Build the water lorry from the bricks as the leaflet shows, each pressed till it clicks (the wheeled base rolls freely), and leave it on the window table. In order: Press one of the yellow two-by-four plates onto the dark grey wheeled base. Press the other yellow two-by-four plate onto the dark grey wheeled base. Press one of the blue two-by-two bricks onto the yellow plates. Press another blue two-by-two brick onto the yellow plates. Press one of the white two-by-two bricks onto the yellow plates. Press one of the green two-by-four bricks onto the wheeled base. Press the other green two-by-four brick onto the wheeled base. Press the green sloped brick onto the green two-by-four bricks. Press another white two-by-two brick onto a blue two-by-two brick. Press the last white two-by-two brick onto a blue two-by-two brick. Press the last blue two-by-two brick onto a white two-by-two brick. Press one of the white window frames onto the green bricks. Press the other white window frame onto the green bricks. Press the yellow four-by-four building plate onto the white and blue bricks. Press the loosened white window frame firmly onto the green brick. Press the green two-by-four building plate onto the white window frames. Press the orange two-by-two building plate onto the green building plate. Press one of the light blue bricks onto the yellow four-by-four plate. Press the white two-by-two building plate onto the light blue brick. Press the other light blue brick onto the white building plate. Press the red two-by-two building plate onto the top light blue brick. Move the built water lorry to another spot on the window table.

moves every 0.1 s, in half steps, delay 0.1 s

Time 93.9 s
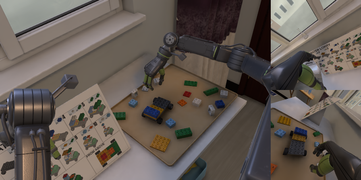C543 R509690466500600498410500455035t515522624i524572626m506572625r490541566l479539560e592646440 L431619335501600500584499446096t515512623i521394624m504394625r487393622l472396602e462610257

R510514587504528502500
R509516580504524502500
R507516560502516500500
R504514536502508500500
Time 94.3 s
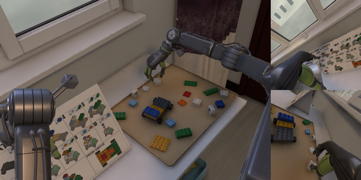C543 R511694484500600499403499475035t515522624i524572626m506572625r490541566l479539560e586644440 L431619335501600500584499446096t515512623i521394624m504394625r487393622l472396602e462610257

R502508514
hold
hold
hold
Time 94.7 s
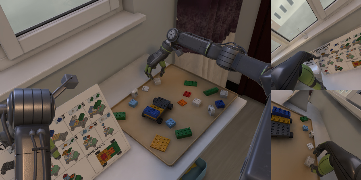C543 R511696488500600500403500477035t515522624i524572626m506572625r490541566l479539560e581643440 L431619335501600500584499446096t515512623i521394624m504394625r487393622l472396602e462610257

R502498498
R502502500
R504508500
R504516500
R504526500500502500500
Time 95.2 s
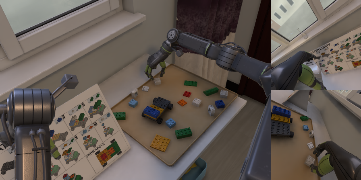C543 R511697488500600500403500477035t515522624i524572626m506572625r490541566l479539560e581643439 L431619335501600500584499446096t515512623i521394624m504394625r487393622l472396602e462610257

R502526500
R502520498
R502510496
R502502498
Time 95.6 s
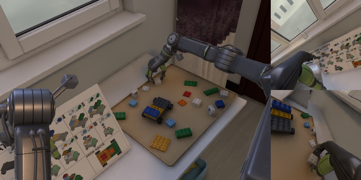C543 R512703489500600500403500478035t515522624i524572626m506572625r490541566l479539560e579645438 L431619335501600500584499446096t515512623i521394624m504394625r487393622l472396602e462610257

hold
hold
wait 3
R502496496
hold
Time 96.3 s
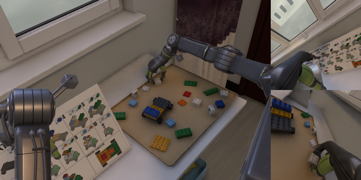C543 R512704489500600500403500477035t515522624i524572626m506572625r490541566l479539560e578645438 L431619335501600500584499446096t515512623i521394624m504394625r487393622l472396602e462610257

R502496496
hold
hold
Rt500505500i500494500m500495500
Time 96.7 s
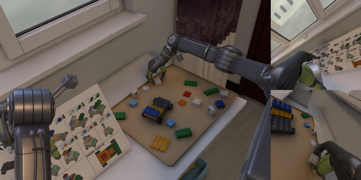C543 R512703488500600500403500478035t515522624i524572626m506572625r490541566l479539560e579645438 L431619335501600500584499446096t515512623i521394624m504394625r487393622l472396602e462610257

hold
Ri500494500m500495500
Rt500501500i499498500m500499500
Rt502514497i499492498m500494498r500500498l500501498
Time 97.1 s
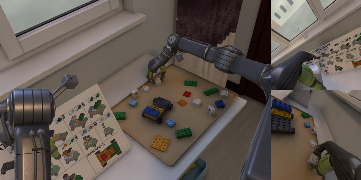C543 R512703488500600500403500478029t515524625i524568626m506568626r490541566l479539560e579645438 L431619335501600500584499446096t515512623i521394624m504394625r487393622l472396602e462610257

Rt503528491i498486496m499488495r500500497l501500497
Rt504537485i498481494m499483493
Ri497482493r500500497l501501497
Rt504536485i497480493m499482493r500500497l501500497
R502490498
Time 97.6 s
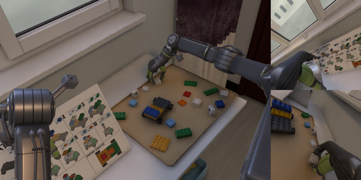C543 R512704488500600500403500478025t514527624i524567626m506568625r490541563l479540556e579645438 L431619335501600500584499446096t515512623i521394624m504394625r487393622l472396602e462610257

R502484496r500500497l500500498
R501476490
R500472480500504500500r500500497l500500498e533498508
R500472464500512498500
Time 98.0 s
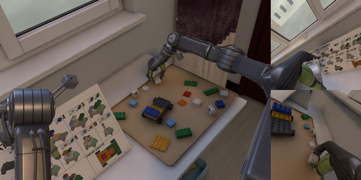C543 R511700487500600500402500478025t514527624i524567626m505567625r491541560l479540554e581645439 L431619335501600500584499446096t515512623i521394624m504394625r487393622l472396602e462610257

R498476446500520500500r499501498l500501498
R496480432500528500500
R496480424500534500500
R495484420500538500500r500501499l500501499
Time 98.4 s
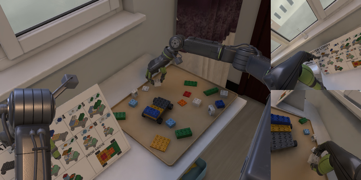C543 R511695475501600501400501495025t514527624i524567626m505567625r490541557l479540552e597647440 L431618335501600500584499446096t515512623i521394624m504394625r487393622l472396602e462610257

R493486420498542500500
R493486420498544500500
R493488422498542500500r500501499l500501500
R493488420498542500500
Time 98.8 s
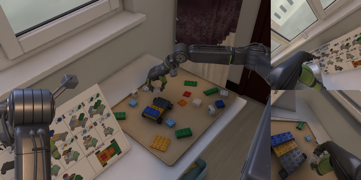C543 R509693458501600500404501526025t514527624i524567626m505567625r490542557l478541551e607646440 L431619335501600500584499446096t515512623i521394624m504394625r487393622l472396602e462610257

R493488418498540500500
R496490424500536502500
R497492434500528500500
R496498450500518500500
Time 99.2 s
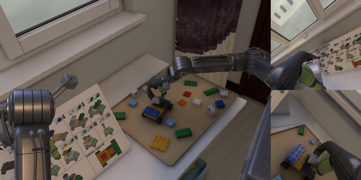C543 R508691441500600500415500552025t514527624i524567626m505567625r490543556l478542551e606650439 L431619335501600500584499446096t515512623i521394624m504394625r487393622l472396602e462610257

R496502468500510500500
R500504484
hold
hold
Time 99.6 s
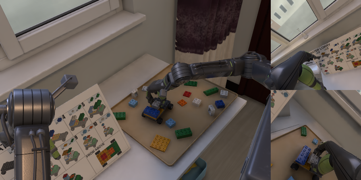C543 R507692435500600500418500558025t514527624i524567626m505567625r490543556l478542551e602653437 L431619335501600500584499446096t515512623i521394624m504394625r487393622l472396602e462610257

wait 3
R500498502
hold
hold
R502498498
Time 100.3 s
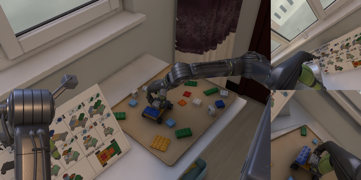C543 R507692435500600500418500557025t514527624i524567626m505567625r490543556l478542551e602653437 L431619335501600500584499446096t515512623i521394624m504394625r487393622l472396602e462610257

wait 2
R497500490
R494500485500500502500
R497498488
R500500496t503535485
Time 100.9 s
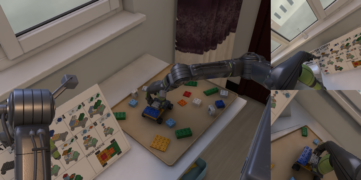C543 R507692434499600500418500558025t514527624i524567626m505567625r490543556l478542551e602654437 L431619335501600500584499446096t515512623i521394624m504394625r487393622l472396602e462610257

R500502500
R500504500
R500502500
R500502500
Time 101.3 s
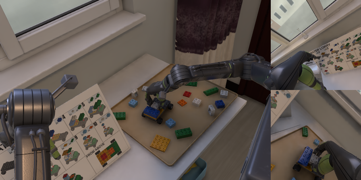C543 R506693433499600500418499557025t514527624i524567626m505567625r490543556l478542551e601654437 L431619335501600500584499446096t515512623i521394624m504394625r487393622l472396602e462610257

R502502500502496500500
R502502498502494500500
R502502500500502500500
R500502500500512500500
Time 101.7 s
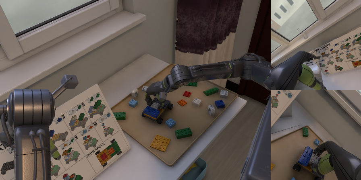C543 R506693433499600501417499556025t514527624i524567626m505567625r490543556l478542551e601654437 L431619335501600500584500446096t515512623i521394624m504394625r487393622l472396602e462610257

R500510500498506498500
R502518500498496496500
R502526502497496494500
R502530502495498494500
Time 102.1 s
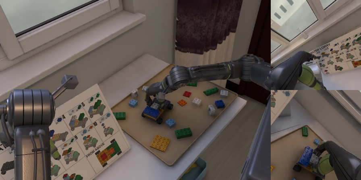C543 R506694433500600500419500558025t513526624i524566625m505567625r490543556l478542551e600655436 L431618334501600500584500446096t515512623i521394624m504394625r487393622l472396602e462610257

R506530501496500500500t505537485
R508530501498500504500
R506530499504500498500
R504528498507500491500
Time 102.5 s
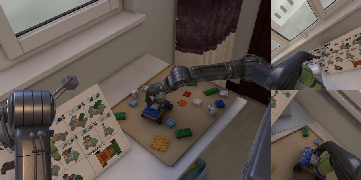C543 R505694433497600499418499558025t514525624i524565625m505565624r490543556l478542551e602655436 L431618334501600501584500446096t515512623i521394624m504394625r487393622l472396602e462610257

R504516500504500496500e498498502
R506504501498500500500
R506502501
hold
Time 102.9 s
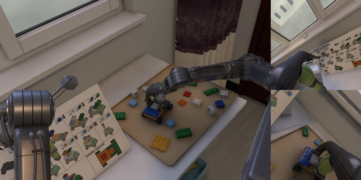C543 R506694433499600501418499558025t514525624i524565625m505566625r490543556l478542551e601654437 L431619334501600500584499446096t515512623i521394624m504394625r487393622l472396602e462610257

hold
hold
R504500500t504529491i498486496m500488495
R504498500t501510498i499495499m500496499
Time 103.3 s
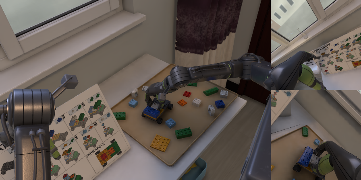C543 R506694433499600501418499558025t514525624i524565625m505566625r490543556l478542551e601654437 L431619335501600500584499446096t515512623i521394624m504394625r487393622l472396602e462610257

Rt500499500i500501500m500501500
Rt500497500i500503500m500503500
Rt500495500i500505500m500504500
R502496498t501494500i500507500m500507500r500500503l501498503
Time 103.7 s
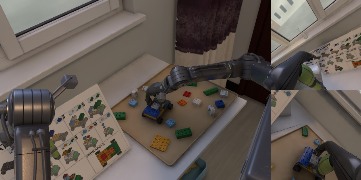C543 R506694434499600501418499558030t514523624i524568626m505568625r490543556l478542551e601654437 L431619335501600500584499446096t515512623i521394624m504394625r487393622l472396602e462610257

R502482498t501496500m501506500r500499504l500499503
R502468500t501499500i500503500m501503500r500498507l500499504
R502464500r500499504l500499502
R500466500r500501503l501498504
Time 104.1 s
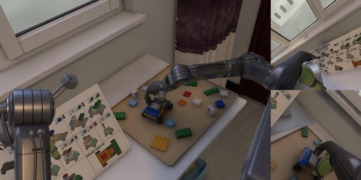C543 R506691433499600501418499558041t515519624i524574626m506575625r490541560l478541554e601653437 L431619335501600500584499446096t515512623i521394624m504394625r487393622l472396602e462610257

R500478500t500501500r500500502
Rr500500502l501499503
hold
Rr500499502l500500502
hold
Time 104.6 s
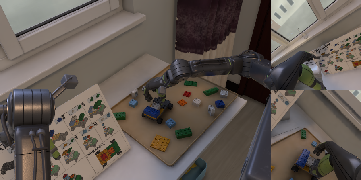C543 R506686433499600501418499558040t515520624i524574626m506574625r490541565l479539558e600652438 L431619335501600500584499446096t515512623i521394624m504394625r487393622l472396602e462610257

Re497522488
Re493548475
Re490558467
R502498498e488558463
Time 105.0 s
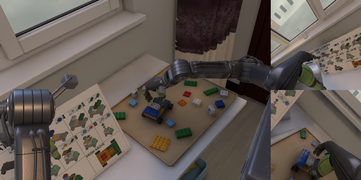C543 R506687433499600500418499558040t515520624i524574626m506574625r490540566l479539560e600657435 L431619335501600500584499446096t515512623i521394624m504394625r487393622l472396602e462610257

Re483558460
Re479558454
Re476556450
Re472552447
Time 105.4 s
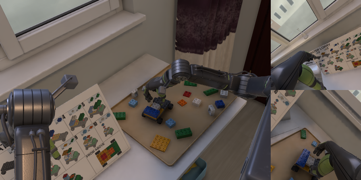C543 R506686433499600500418499558040t515520624i524574626m506574625r490540566l479539560e596669426 L431619335501600500584499446096t515512623i521394624m504394625r487393622l472396602e462610257

R500498498500500500500e472546449
Re482526468
R502500500
hold
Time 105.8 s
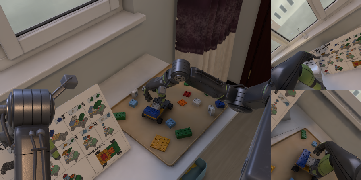C543 R506686433499600500418499558040t515520624i524574626m506574625r490540566l479539560e591678417 L431619335501600500584499446096t515512623i521394624m504394625r487393622l472396602e462610257

hold
R502496500
R504496498t500491500i500508500m500508500
R511492489500496500500t500481500i500518500m500519500
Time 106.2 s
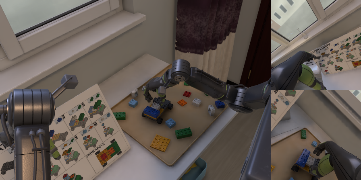C543 R506686433499600500418499558040t515520624i524574626m506574625r490540566l479539560e591679416 L431619335501600500584499446096t515512623i521394624m504394625r487393622l472396602e462610257

R520492478500490500500i500517500
R532498464500480500500
R541502453500470500500
R545504449498462500500
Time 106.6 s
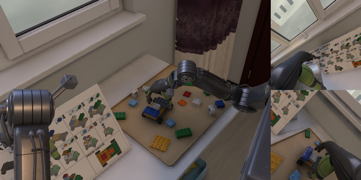C543 R511686427499600501412499548076t515502624i524592626m506593625r490540566l479539560e596679416 L431619335501600500584499446096t515512623i521394624m504394625r487393622l472396602e462610257

R545508449498458500500
R543508451500456500500
R543508453500456500500
R543510451498456500500
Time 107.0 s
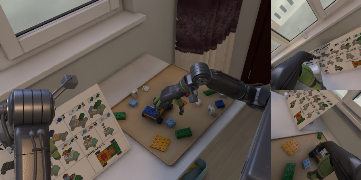C543 R521688416499600501402499517077t515501624i524592626m506593625r490540566l479539560e608678416 L431619335501600500584499446096t515512623i521394624m504394625r487393622l472396602e462610257

R543514451498458498500
R543520451500464498500
R537524456500472500500e543498485
R525526471500484500500
